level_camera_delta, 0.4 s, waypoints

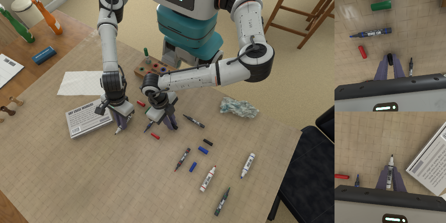R -248 712 281, -14 97 -21, -82 0 57, 16. L -26 712 276, 21 97 -15, 57 0 82, 16. Camera 1598, -6 90 43, 100 7 0

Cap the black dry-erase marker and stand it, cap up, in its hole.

R508470508495501503484 L486463506509493509484
